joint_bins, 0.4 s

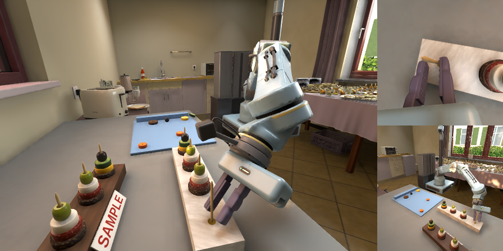R joints 29 63 -7 50 -51 44 -124, 694 -490 58, 21 -68 -70, -95 -30 0, 18. Torso joints 483. Camera 903 -577 269, -92 22 -32, 24 97 -4

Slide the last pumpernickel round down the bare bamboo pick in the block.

117 98 122 160 126 134 136 191 128
